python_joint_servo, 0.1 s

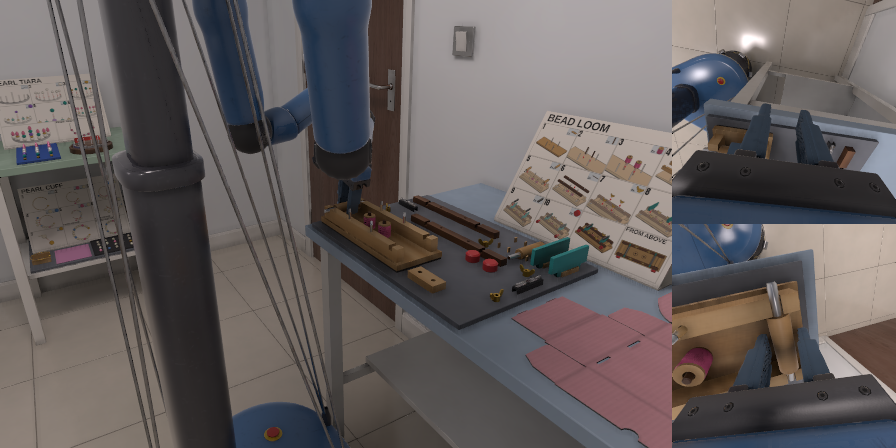R joints -53 16 78 8 -83 52, 355 198 59, 0 22 -97, -1 97 22, 34. L joints 18 2 108 0 -110 -108, 421 327 119, 0 0 -100, 100 -1 0, 32. Torso joints 747. Base. Camera -270 -829 515, 46 80 -39, 86 -51 -2
right.servo_j([-0.923, 0.282, 1.355, 0.138, -1.457, 0.913])
right.gripper.move(0.034)
left.servo_j([0.316, 0.031, 1.887, 0.000, -1.920, -1.893])
left.gripper.move(0.032)
torso.move(0.747)
base.move(0.000, 0.000, 0.000)

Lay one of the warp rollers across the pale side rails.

right.servo_j([-0.922, 0.279, 1.410, 0.137, -1.508, 0.920])
right.gripper.move(0.039)
left.servo_j([0.315, 0.030, 1.888, 0.000, -1.921, -1.893])
